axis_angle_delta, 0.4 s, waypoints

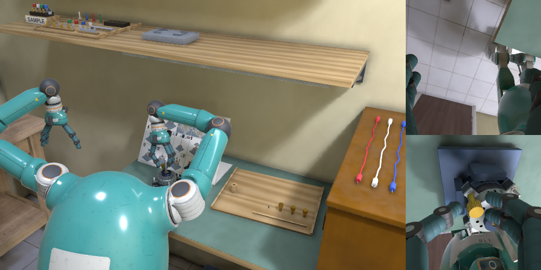R 433 -39 981, -26 -16 -95, -17 -96 21, 27, tips 0 -22 146, 12 22 147, -12 22 147. L 320 342 1095, 0 0 -100, 0 -100 0, 126, tips 0 75 145, 12 -74 147, -12 -74 147. Camera -834 -500 1815, 86 20 -46, 22 -98 0

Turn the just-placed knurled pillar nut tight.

right position: -0.2 -0.1 0.0; rotation: 0.26 0.16 0.95 53.5; gripper: 1.7; thumb: 0.0 0.6 0.0; index: 0.0 -0.5 0.0; middle: 0.0 -0.5 0.0
left position: 0.0 0.0 0.0
